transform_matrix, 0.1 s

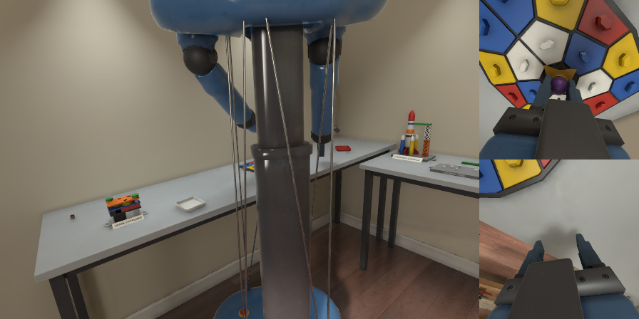R 524 -394 66, 0 0 -100, 96 -27 0, 66. L 561 -127 43, 0 0 -100, 35 94 0, 33. Base. Camera -838 179 445, 96 -7 -26, -10 -99 -8
right matrix: 0.270 0.963 0.001 0.524 0.963 -0.270 0.000 -0.394 0.000 0.001 -1.000 0.066; gripper: 0.066
left matrix: -0.937 0.350 -0.002 0.561 0.350 0.937 0.002 -0.127 0.002 0.001 -1.000 0.043; gripper: 0.033
base: 0.000 0.000 0.000

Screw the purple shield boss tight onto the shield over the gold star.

right matrix: 0.270 0.963 0.003 0.524 0.963 -0.270 0.000 -0.394 0.001 0.002 -1.000 0.066
left matrix: -0.938 0.347 -0.001 0.561 0.347 0.938 0.001 -0.127 0.002 0.001 -1.000 0.043; gripper: 0.048
